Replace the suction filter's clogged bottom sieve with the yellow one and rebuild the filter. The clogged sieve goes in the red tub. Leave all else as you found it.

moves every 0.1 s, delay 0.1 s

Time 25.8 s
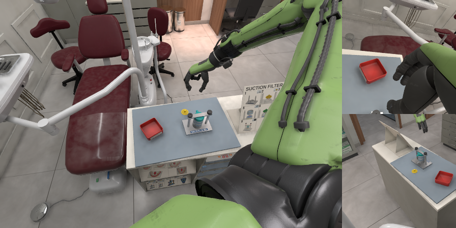C554 R530620373498598481406504533036t515522624i524572625m506572625r490540566e577526328

R499527500e499523501
R499524500e500522500
R499522501e500522500
R500522501e500521500
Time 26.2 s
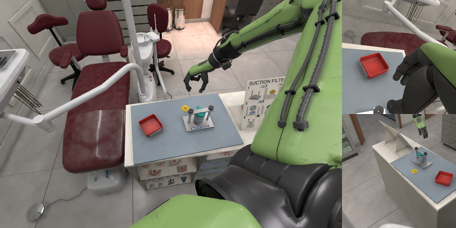C554 R529621373498598481406505534036t515522624i524572625m506572625r490540566e577526328

R500523501e500522500
R499523501e500522500
R499522501e499521500
R499522500e499521500
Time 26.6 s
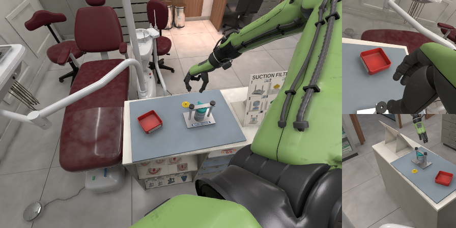C554 R530621373498598481406505534036t515522624i524572625m506572625r490540566e576526328

R499523500e500522500
R499523501e500522500
R499523501e499522500
R499523501e499522500
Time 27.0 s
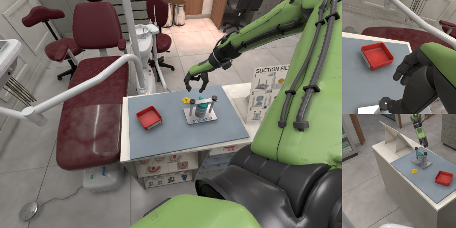C554 R529621373498598481406505534036t515522624i524572625m506572625r490540566e576526328

R499522501e500522500
R499519501e500521500
R500514501e500518499
R500509500e500511500
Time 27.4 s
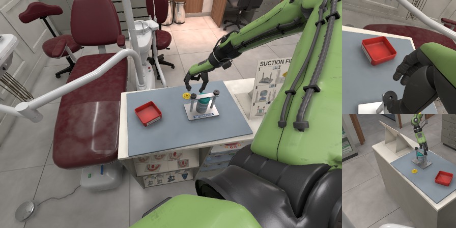C554 R529620373498598481406504533036t515522624i524572625m506572625r490540566e576525328

hold
hold
hold
R500504499e500504500
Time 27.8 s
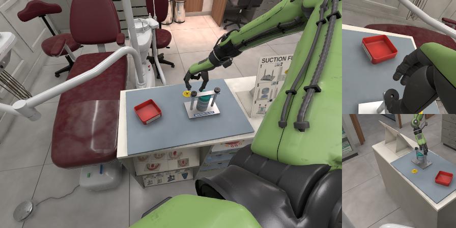C554 R529619373498598481406504533036t515522624i524572625m506572625r490540566e577524328

R500511500e500511500
R500517500e499517500
R500518500e499519500
R499514500e499515500
